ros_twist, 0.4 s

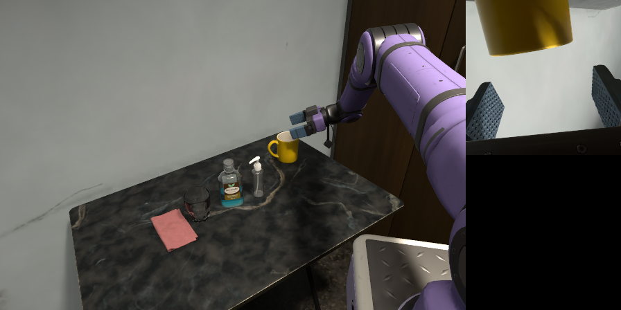R 507 -834 140, 94 10 -34, -11 99 -1, 94. Camera 427 132 643, 26 -80 -54, -96 -26 -8

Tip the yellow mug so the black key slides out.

twist: {linear: {x: 0.016, y: -0.008, z: -0.133}, angular: {x: 0.02, y: 0.02, z: -0.02}}
gripper: {position: 0.094}
